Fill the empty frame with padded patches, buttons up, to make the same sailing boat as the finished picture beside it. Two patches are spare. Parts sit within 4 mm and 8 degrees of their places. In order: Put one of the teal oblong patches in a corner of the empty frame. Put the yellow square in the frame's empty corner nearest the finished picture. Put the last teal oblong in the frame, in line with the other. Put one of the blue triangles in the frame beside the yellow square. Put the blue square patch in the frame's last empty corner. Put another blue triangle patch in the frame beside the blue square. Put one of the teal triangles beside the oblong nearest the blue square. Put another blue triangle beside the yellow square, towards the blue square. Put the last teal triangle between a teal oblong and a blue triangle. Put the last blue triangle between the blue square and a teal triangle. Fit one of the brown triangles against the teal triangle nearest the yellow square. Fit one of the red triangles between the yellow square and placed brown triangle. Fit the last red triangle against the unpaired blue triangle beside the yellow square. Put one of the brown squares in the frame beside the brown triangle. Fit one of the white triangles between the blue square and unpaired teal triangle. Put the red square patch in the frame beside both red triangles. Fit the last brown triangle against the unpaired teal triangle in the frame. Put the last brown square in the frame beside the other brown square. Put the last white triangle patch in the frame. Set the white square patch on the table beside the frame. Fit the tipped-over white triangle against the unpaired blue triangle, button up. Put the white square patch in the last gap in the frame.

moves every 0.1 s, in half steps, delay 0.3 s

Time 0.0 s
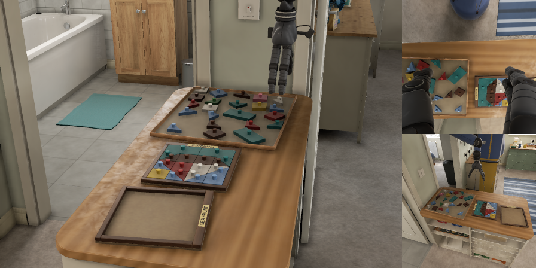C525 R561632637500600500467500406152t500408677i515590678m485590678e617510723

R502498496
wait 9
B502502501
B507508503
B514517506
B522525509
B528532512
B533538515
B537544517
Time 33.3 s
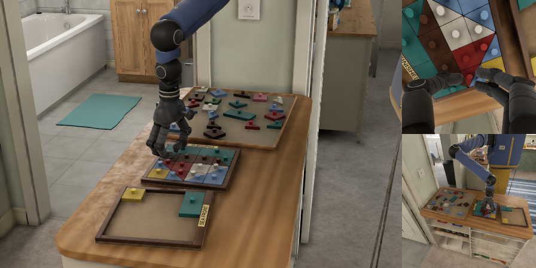C525 R480680616500600500437500423022t500477659i515522660m485522660e543551691

R561504609e614492599
R561502609
R563504609
R561502611e629500582
R561502609e629494574
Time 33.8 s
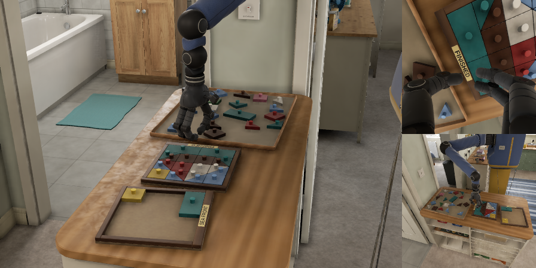C525 R498680646500600500437500423022t500477659i515522660m485522660e567549714

R561504609e629498566
R561504609e633506562
R561502609e634504554
R561504607e630506546
R556506597e620512537
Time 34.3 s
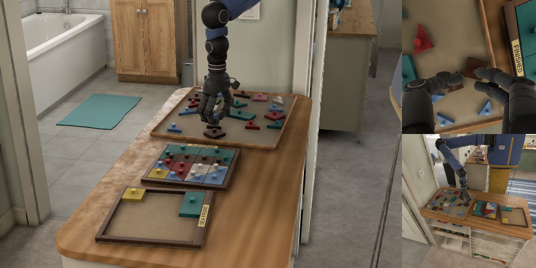C525 R515680677500600500437500423022t500477659i515522660m485522660e597548730

R548508584e605512531
R535508566e583508522
R524510547e563506515
R513512527
R503510512
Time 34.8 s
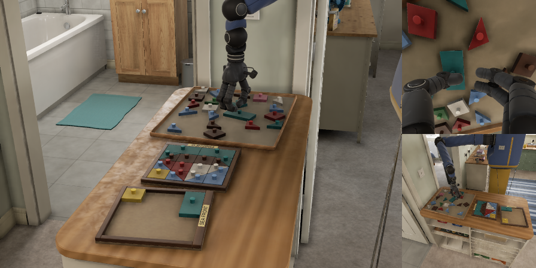C525 R532681704500600499437500423022t500477659i515522660m485522660e621549737

R498508502
hold
hold
hold
hold
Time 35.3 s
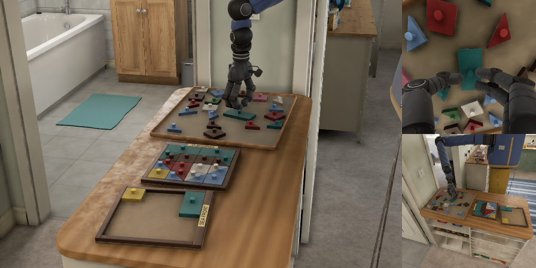C525 R535683709501600500437500423022t500477659i515522660m485522660e624550738

hold
hold
R496500494
hold
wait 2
R496510498500498500500t500504500i500495500m500495500
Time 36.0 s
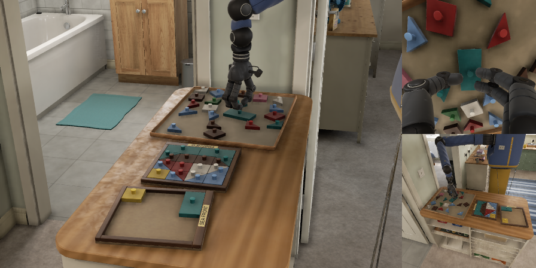C525 R534683709500600500437500423022t500477659i515522660m485522660e623549738

R496518498
R496526496500498500500t500504500i500495500m500495500
R498530496t500503500i500495500m500495500
R498526498t500503500i500495500m500495500
R498516500t500503500i500495500m500495500
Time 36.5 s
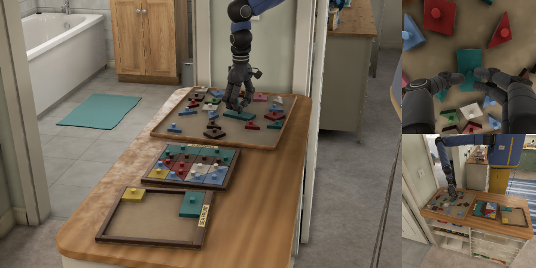C525 R534686709500600500438500422014t500481659i515517660m485517660e622550737

R498508498t500504500i500495500m500495500
Rt500504500i500495500m500495500
Rt500499500i500499500m500499500
Rt500501499i500499499m500499499
Rt500501498
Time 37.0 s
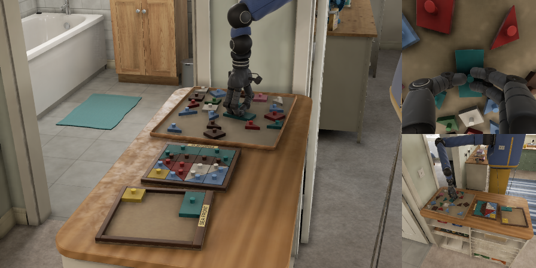C525 R534689709500600500438500422003t500485659i515510660m485510660e621551737

Rt500503499i500498499m500498499
Rt500503499
hold
Ri500498499m500498499
R496494498
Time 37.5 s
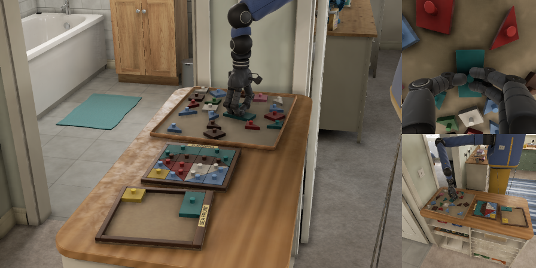C525 R534690709500600500438500422002t500485658i515510660m485510660e621552737

R496482496
R496472494
R496466490500498500500
R491466472500492500500
R486472449500484498500e500488500
R478482419500476498500e472490493
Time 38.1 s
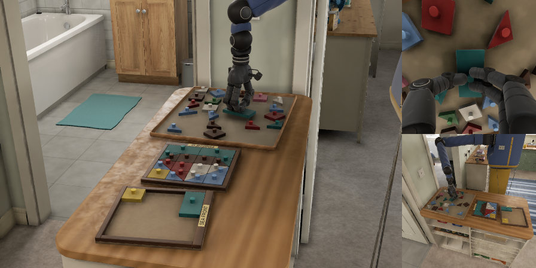C525 R534684708500600500438500421002t500486658i515509660m485510660e623550738

R469490395500468498500e456494490
R465498376500462498500e443498485
R464500368500460500500e435502479
R464502366500458500500e429500475
R464502366500458500500e427500471
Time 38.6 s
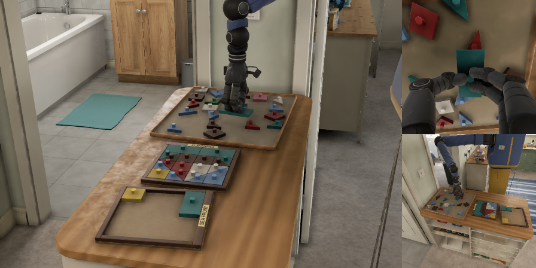C525 R528678685500600500460500408002t500486658i515509660m485510660e608547734

R464502366498458500500e425504465
R466504364498458498500e422506459
R464502366498458500500e422500453
R464502366500460500500
R466502366500460500500
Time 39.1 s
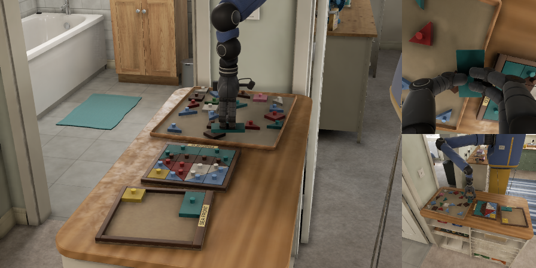C525 R519678649500600501499501400002t500486658i515509660m485510660e577546720

R464500366498458500500e429506439
R464504366498458500500e431504435
R464502366498458500500e433502429
R464502368500458500500e435504423
R464504368500460500500e439502421
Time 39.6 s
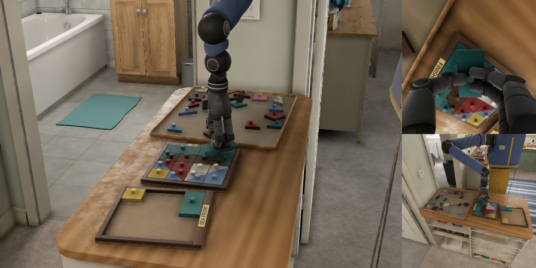C525 R509678612500600501537501407002t500486658i515509660m485510660e547546696

R466504368498460500500e445498420
R464502368498458500500
R464504368500458500500
R462502366500458502500e458500410
R464504366498458502500e462494406
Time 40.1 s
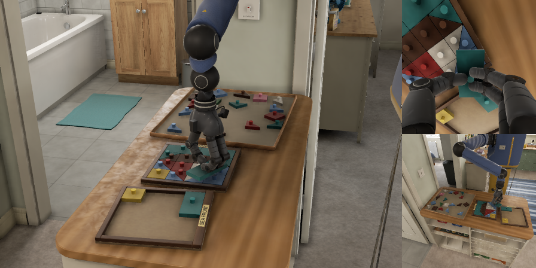C525 R500678576501600501570500429002t500486658i515509660m485510660e525547665

R466506370500460502500e468494409
R467504380500464502500e476496417
R473512395500468500500e483504429
R476508419498474500500e490492450
R482514443498482500500e495496474
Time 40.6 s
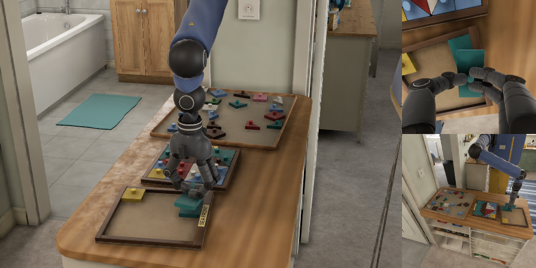C525 R491679541500600501592500461002t500486658i515509660m485510660e513548631

R487514467500490502500e498500498
R495516484500494502500
R496510492
R498508496
hold
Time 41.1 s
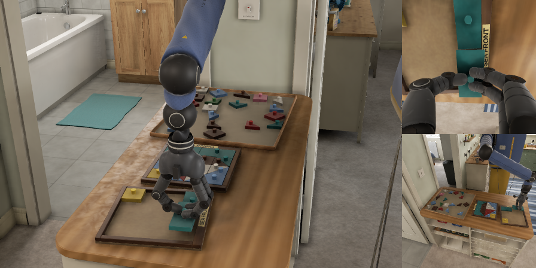C525 R487681527500600501597500475002t500486658i515509660m485510660e510549617

hold
hold
hold
R498504500
R498506502
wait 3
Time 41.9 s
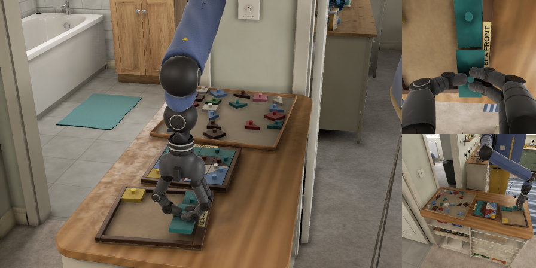C525 R487682527499600500597501476002t500486658i515509660m485510660e510549617

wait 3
R496512498500498500500
R494520498500494500500
R494528500
R496530500
R498526498
R498520498
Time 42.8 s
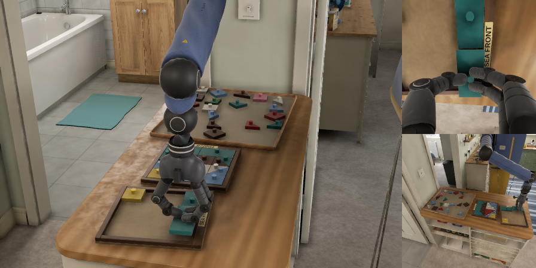C525 R487684527499600500598501478002t500486658i515509660m485510660e510551617

R498514498
R498512496
hold
R496508498
hold
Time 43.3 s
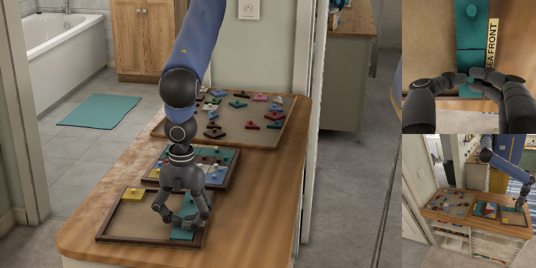C525 R487689527499600500598501478002t500486658i515509660m485510660e510554616

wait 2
R498508498t500501500i500500499m500499500
R498510498t500497500i500505500m500504500
Rt500493501i500510501m500510501
R498508498t500491502i500511501m500512501
R498500498t500492502i500511501m500511501
R498490500t500493501i500508501m500508501
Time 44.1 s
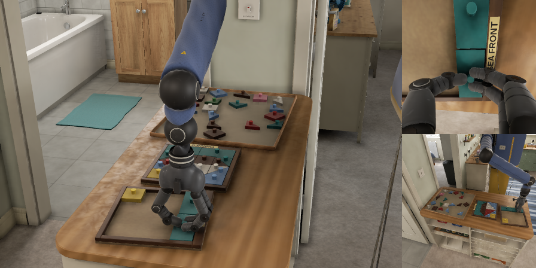C525 R487690527499600500598501478004t500485658i515511659m485511659e510555616

R496478502t500497500i500503500m500503500
R496470506t500500499i500499500m500499500
R495470524t500502500
R492474546e511462571
R489484576t500501500e518468595
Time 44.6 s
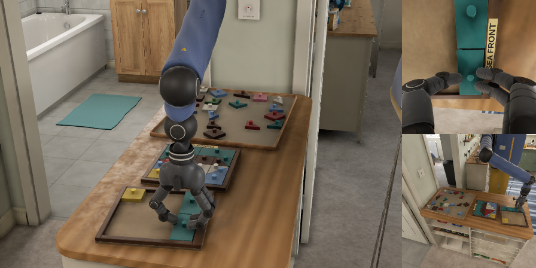C525 R487687527499600500598501478026t500475659i515523660m485523660e510553617

R488492600e525474615
R485498619500502498500e532474628
R482502627
R484506629
R484504629
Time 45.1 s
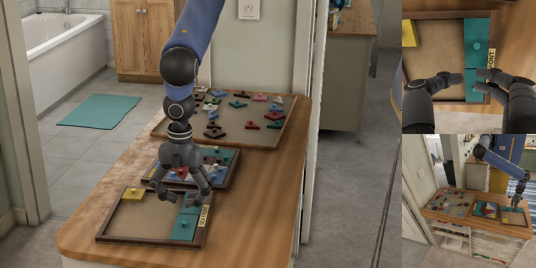C525 R485680547499600500598501478022t500477659i515522660m485521660e514544638

R484504629e555480620
R484504629502502500500e559480617
R484502629e563484615
R484502631e565484609
R482504631e568486603
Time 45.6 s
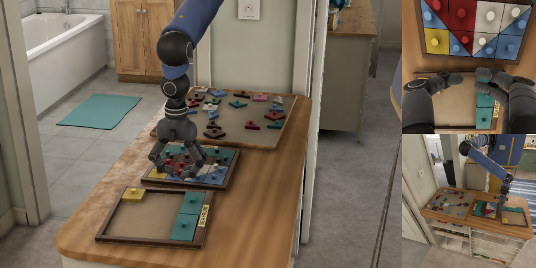C525 R481680583499600500597500477022t500477659i515522660m485521660e525541665

R484506629500502500500e570488597
R482502629
R484502631
R484502629
R484504629502502500500e567498573
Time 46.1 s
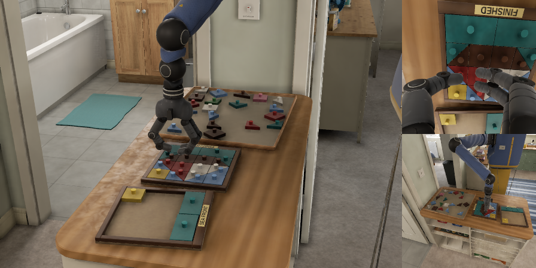C525 R478680619499600500597500476022t500477659i515522660m485521660e540538687

R484502629e563496565
R485502625e571522571
R487506618e563534563
R489508606502502500500e552520548
R487508579e539506534
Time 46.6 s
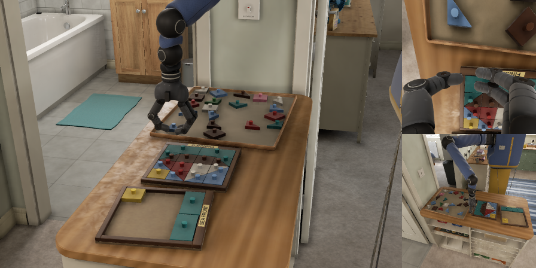C525 R474680656500600500597500475022t500477659i515522660m485521660e554539702

R492512554
R493508528
R495508512
R498508502
hold
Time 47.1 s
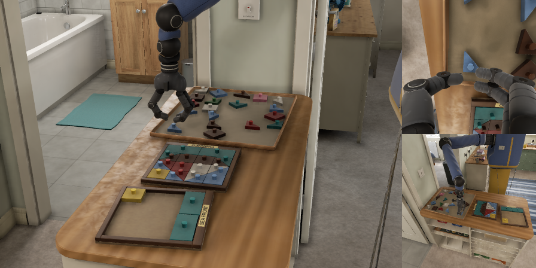C525 R472682679500600500597500474022t500477659i515522660m485521660e559541707

R498506498
hold
hold
hold
R502512498500502500500t500504500i500495500m500495500
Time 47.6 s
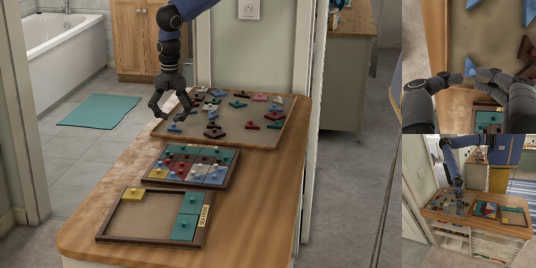C525 R472683680499600500597501474022t500477659i515522660m485521660e559542707

R504520500
R504528500500502498500t500504500i500495500m500495500
R500532498t500504500i500495500m500495500
R498528498i500495500m500495500
R496518498t500504500i500495500m500495500
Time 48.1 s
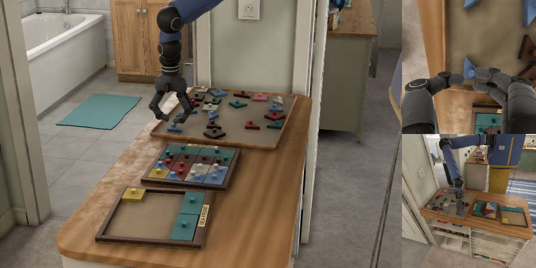C525 R473685680499600500596501473015t500480659i515518660m485517660e559544707

R498510498t500504500i500495500m500495500
Rt500504500i500495500m500495500
Rt500499500i500495500m500495500
Rt500500499i500499499m500500499
Rt500502499m500500499
